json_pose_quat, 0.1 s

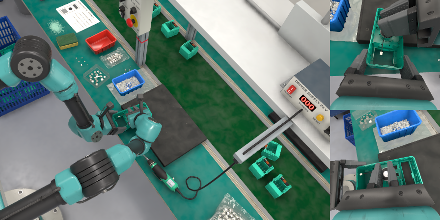R 743 81 69, 3 81 -59, 100 -4 0, 15. L 669 75 36, 84 0 -54, 1 -100 1, 77. Camera 406 -511 1283, 34 38 -86, 87 -47 13
{"right": {"position": [0.743, 0.081, 0.069], "rotation": [0.315, -0.642, -0.618, -0.325], "gripper": 0.015}, "left": {"position": [0.669, 0.075, 0.036], "rotation": [0.002, 0.877, 0.004, 0.480], "gripper": 0.077}}

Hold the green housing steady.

{"right": {"position": [0.742, 0.081, 0.067], "rotation": [0.315, -0.643, -0.618, -0.325], "gripper": 0.010}, "left": {"gripper": 0.074}}
